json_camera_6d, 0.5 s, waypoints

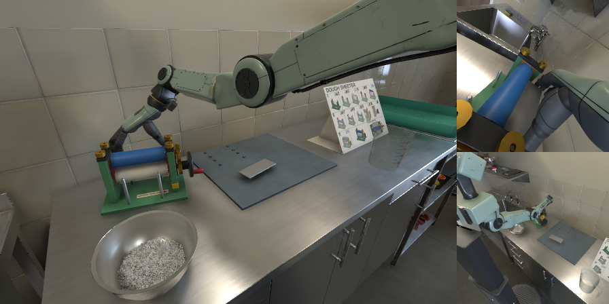R -288 5 738, -1 90 44, -96 12 -26, 115, tips 20 -22 142, 28 136 144, 6 136 145, -16 125 146. Base. Camera 448, -2 -89 -45
{"arm": {"position": [-0.288, 0.005, 0.738], "rotation": [0.283, 0.422, -0.861, -0.959, 0.119, -0.257], "gripper": 0.115, "thumb": [0.020, -0.022, 0.142], "index": [0.028, 0.136, 0.144], "middle": [0.006, 0.136, 0.145], "ring": [-0.016, 0.125, 0.146]}, "base": [0.000, 0.000, 0.000]}

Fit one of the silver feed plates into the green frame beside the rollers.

{"arm": {"position": [-0.288, 0.015, 0.743], "rotation": [0.282, 0.423, -0.861, -0.959, 0.118, -0.257], "gripper": 0.115, "thumb": [0.018, -0.009, 0.145], "index": [0.028, 0.118, 0.150], "middle": [0.006, 0.125, 0.148], "ring": [-0.016, 0.125, 0.146]}, "base": [0.000, 0.000, 0.000]}
